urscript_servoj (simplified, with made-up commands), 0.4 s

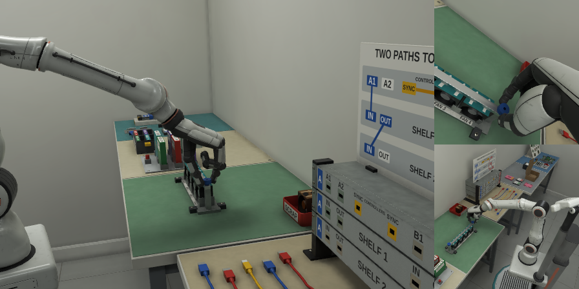R joints 11 -1 117 -8 29 -6, 618 -88 102, 4 0 -100, 98 -21 4, 6, tips 15 47 177, 28 85 179, 9 63 99, -14 59 88, -31 58 80. Torso joints 407. Base. Camera 120 -1239 530, 41 88 -25, 90 -43 -4
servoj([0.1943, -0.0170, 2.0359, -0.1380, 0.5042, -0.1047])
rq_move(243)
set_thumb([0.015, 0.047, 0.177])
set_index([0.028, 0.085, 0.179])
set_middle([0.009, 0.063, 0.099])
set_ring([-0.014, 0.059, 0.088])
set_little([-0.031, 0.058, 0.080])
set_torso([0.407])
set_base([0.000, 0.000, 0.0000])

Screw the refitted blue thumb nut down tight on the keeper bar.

servoj([0.1936, -0.0176, 2.0361, -0.1394, 0.5050, -0.1022])
rq_move(239)
set_thumb([0.021, 0.043, 0.177])
set_index([0.022, 0.088, 0.178])
set_little([-0.030, 0.058, 0.079])
set_base([0.000, 0.000, 0.0001])
